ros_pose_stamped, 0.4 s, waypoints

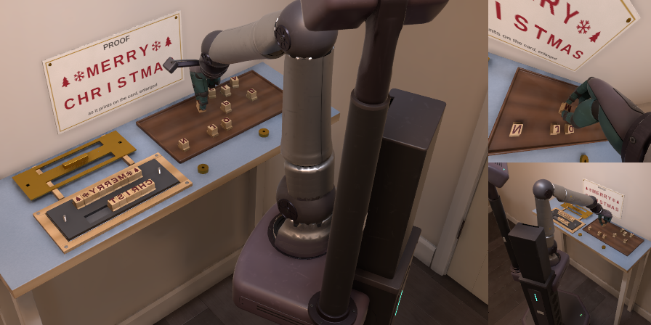R 423 -245 79, -1 1 -100, 69 -72 -2, 5, tips 15 32 124, 16 60 126, 7 45 63, -10 42 56, -22 42 51. Base. Camera -205 874 1013, 31 -68 -66, -90 -43 2
pose: {position: {x: 0.4226, y: -0.2446, z: 0.0788}, orientation: {x: -0.928, y: -0.372, z: 0.005, w: 0.007}}
gripper: {position: 0.0049}
thumb: {thumb_x: 0.0153, thumb_y: 0.0323, thumb_z: 0.1243}
index: {index_x: 0.0162, index_y: 0.0597, index_z: 0.1255}
middle: {middle_x: 0.0066, middle_y: 0.0448, middle_z: 0.0628}
ring: {ring_x: -0.0104, ring_y: 0.0420, ring_z: 0.0563}
little: {little_x: -0.0219, little_y: 0.0416, little_z: 0.0511}
base: {forward: 0.0000, left: 0.0000, turn_left: 0.000}

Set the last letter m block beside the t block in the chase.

pose: {position: {x: 0.4279, y: -0.1862, z: 0.0791}, orientation: {x: -0.785, y: -0.620, z: 0.012, w: 0.011}}
gripper: {position: 0.0000}
thumb: {thumb_x: 0.0175, thumb_y: 0.0483, thumb_z: 0.1193}
index: {index_x: 0.0179, index_y: 0.0432, index_z: 0.1197}
middle: {middle_x: 0.0066, middle_y: 0.0448, middle_z: 0.0627}
ring: {ring_x: -0.0106, ring_y: 0.0423, ring_z: 0.0562}
little: {little_x: -0.0215, little_y: 0.0416, little_z: 0.0509}
base: {forward: 0.0000, left: 0.0001, turn_left: 0.000}
